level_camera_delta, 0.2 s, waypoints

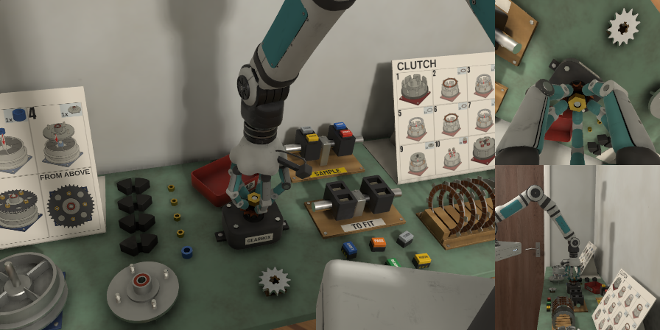R 38 565 631, 0 100 0, -100 0 3, 35, tips 0 -26 146, 25 -8 147, 15 21 146, -15 20 146, -24 -8 147. Base. Camera 664, 2 61 79, 100 -4 0

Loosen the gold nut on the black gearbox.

R500499500500553500501t500500500i500501500m500500500r500500500l500500500 B500500500
